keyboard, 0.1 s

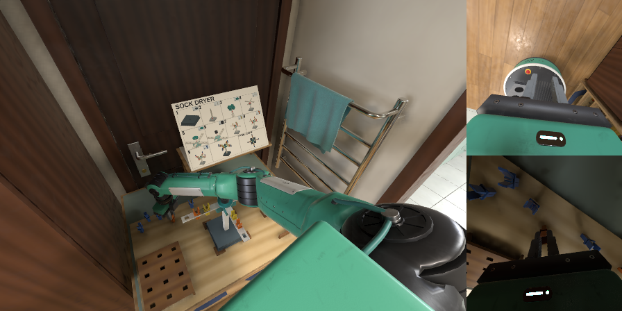R -273 794 496, -1 100 -1, 37 1 93, 12. L -289 955 -367, 0 100 0, -63 0 77, 30. Base. Head -38 42. Camera 1659, 0 66 75, 100 0 0

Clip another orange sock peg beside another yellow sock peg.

R> x4
